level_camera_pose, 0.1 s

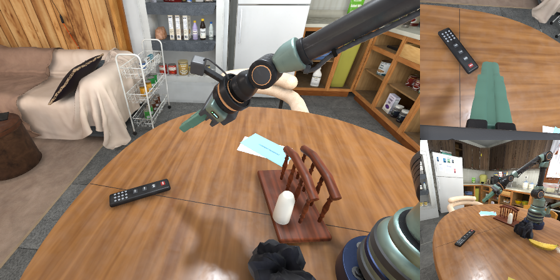R -59 265 425, -63 67 38, 35 -20 92, 0. Camera 1255, 0 58 81, 100 1 0
R485566356437567538535480592000

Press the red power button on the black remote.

R480579357445577532534486593000
